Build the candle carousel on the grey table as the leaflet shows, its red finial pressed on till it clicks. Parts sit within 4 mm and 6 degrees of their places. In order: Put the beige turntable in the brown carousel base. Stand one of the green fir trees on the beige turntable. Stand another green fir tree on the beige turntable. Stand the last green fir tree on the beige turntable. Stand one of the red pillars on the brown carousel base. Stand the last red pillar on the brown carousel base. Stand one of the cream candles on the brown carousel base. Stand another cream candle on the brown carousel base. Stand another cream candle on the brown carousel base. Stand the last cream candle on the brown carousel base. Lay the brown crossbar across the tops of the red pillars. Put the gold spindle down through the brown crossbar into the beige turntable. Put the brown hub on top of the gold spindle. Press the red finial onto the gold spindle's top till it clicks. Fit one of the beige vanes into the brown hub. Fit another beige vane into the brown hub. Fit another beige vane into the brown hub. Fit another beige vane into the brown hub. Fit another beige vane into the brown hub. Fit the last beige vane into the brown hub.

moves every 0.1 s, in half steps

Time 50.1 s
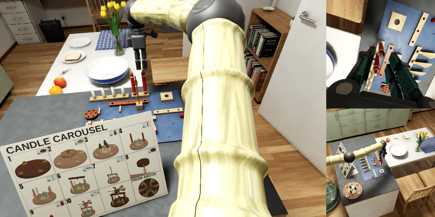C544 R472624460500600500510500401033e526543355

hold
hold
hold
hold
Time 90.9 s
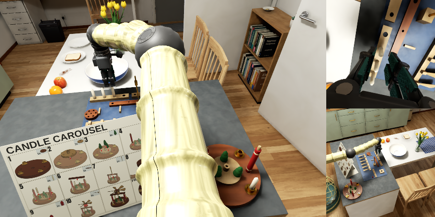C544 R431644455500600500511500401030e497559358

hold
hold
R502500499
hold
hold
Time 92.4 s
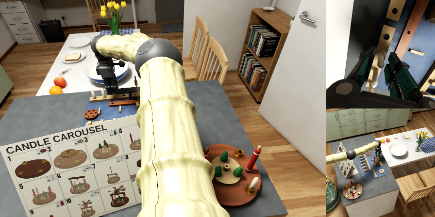C544 R432656455500600500511500401030e496567359

hold
hold
R501498498500500500477
hold
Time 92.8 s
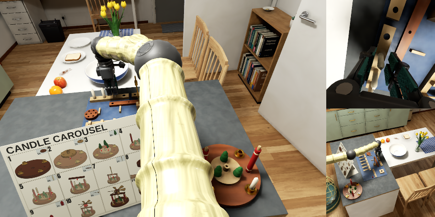C544 R432658455500600500511500401030e496567359

hold
hold
hold
hold
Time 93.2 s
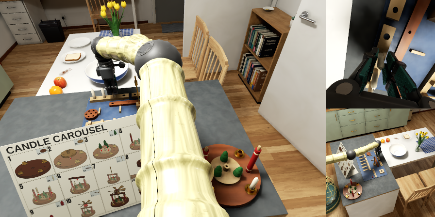C544 R432658455500600500511500401009e496567359

hold
R500500500
hold
R500500500500500500497
hold
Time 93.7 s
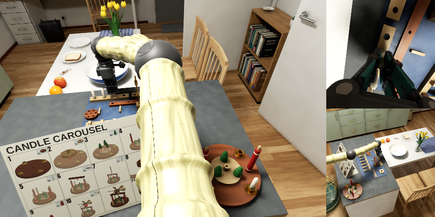C544 R432658455500600500511500401008e496567359

hold
hold
hold
R500480500
R502458501
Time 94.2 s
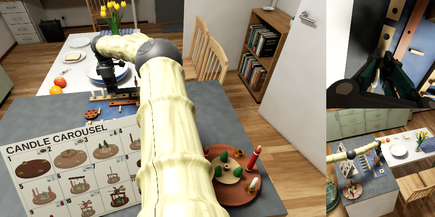C544 R432655455500600500511500401008e496566359

R513436499
R530430496
R559436495500502500500e560444499
R585450494e578444494
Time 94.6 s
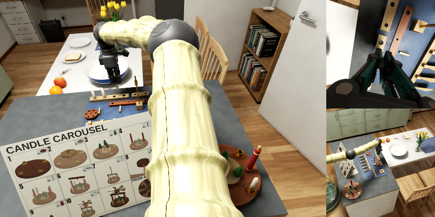C544 R441641454500600501510501400008e505555358

R598462491e591456491
R601470486498502499500e592462487
R602478482
R601482479500502500500
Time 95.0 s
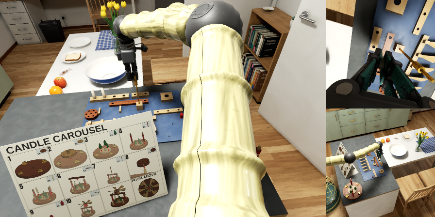C544 R463635451500600501509501400008e525546355

R601484477
R600488473498502499500
R599492468498502499500
R599494464498502499500
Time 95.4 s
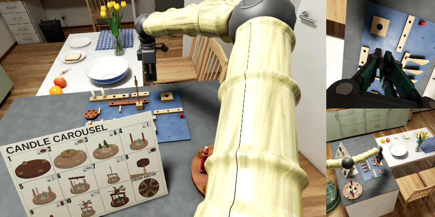C544 R485633445500600501508501400008e546541349

R597492462500502500500
R596496457500502500500
R591498452498502499500
R592500448498502499500
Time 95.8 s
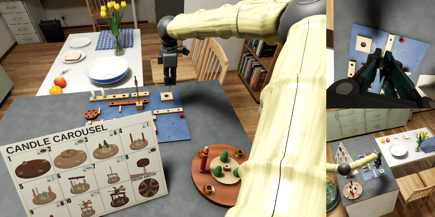C544 R506632435500600501506501400008e566537340

R589498447498502499500
R586500440498504499500
R583502437
R580504434
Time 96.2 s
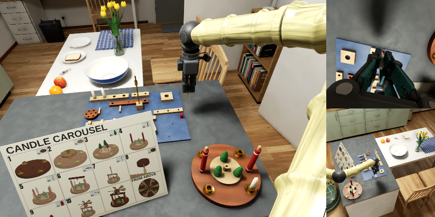C544 R526633421500600501504501400008e584536327

R578506432500502500500
R575508429
R571506426498502499500
R568508423
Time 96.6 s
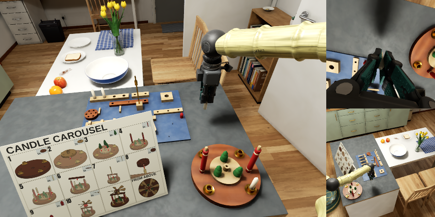C544 R542635405500600501503501400008e601537311

R565510420498502499500
R563510418
R562512415498502499500
R558514414
